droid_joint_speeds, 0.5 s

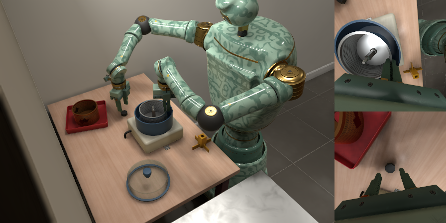R joints 110 54 -119 95 -109 80 -109, 525 -333 823, -1 0 -100, -82 -57 1, 50. L joints 90 -5 -78 92 124 -128 21, 405 -97 913, 0 -1 -100, -87 49 -1, 3. Torso joints 245. Base. Camera 877 724 1695, -38 -66 -65, -85 52 -3

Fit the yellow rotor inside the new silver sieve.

[0.00, 0.00, 0.00, 0.00, 0.00, 0.00, 0.00, 0.54, 0.02, 0.00, 0.00, 0.00, 0.01, 0.00, 0.00, 0.84, 0.000, 0.000, 0.000, 0.000]
